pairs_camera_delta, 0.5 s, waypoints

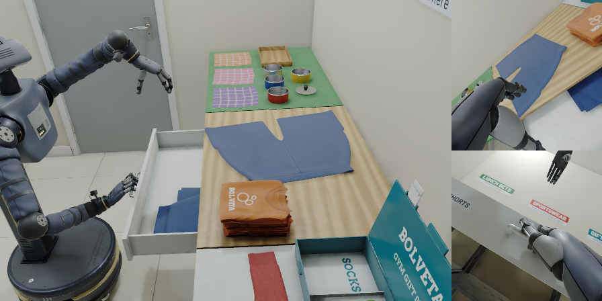R -374 173 1687, 88 10 47, 32 -86 -41, 0, tips 64 96 80, 23 80 105, 5 84 111, -13 78 106, -32 68 91. L -275 -229 1491, 5 83 55, -100 4 3, 96, tips 15 12 123, 21 -106 124, 4 -106 125, -13 -107 122, -28 -104 102. Base. Camera 1052, -5 -83 -55

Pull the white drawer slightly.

R: position x=-18 y=+3 z=+4 rotation rx=+0.3 ry=+0.5 rz=-0.3 grip=+1 index index_x=+1 index_y=-2 index_z=-1 middle middle_x=+0 middle_y=+1 middle_z=+0 ring ring_x=+0 ring_y=-1 ring_z=+1 little little_x=+1 little_y=-3 little_z=+0 | L: position x=+0 y=+0 z=+0 | base forward=+0 left=+0 turn_left=+0.0
